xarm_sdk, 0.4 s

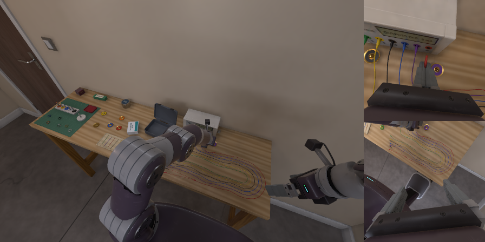R 295 -193 319, 18 33 -93, 66 -74 -13, 94. L 582 85 33, 58 -2 -82, -2 -100 1, 4. Base. Head 21 48. Camera 16 27 807, 62 24 -74, 36 -93 0
right.set_servo_cartesian([294.5, -192.9, 319.2, -172.0, -20.8, 39.0])
right.set_gripper_position(850)
left.set_servo_cartesian([581.6, 84.6, 33.3, 179.4, -35.3, -0.6])
left.set_gripper_position(39)
base.move(0.0, 0.0, 0.0)
head.move(21.0, 48.0)

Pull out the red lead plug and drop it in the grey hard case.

right.set_servo_cartesian([293.7, -192.8, 319.4, -172.0, -20.8, 39.0])
left.set_servo_cartesian([578.2, 101.0, 62.7, 176.2, -36.3, 2.0])
left.set_gripper_position(0)
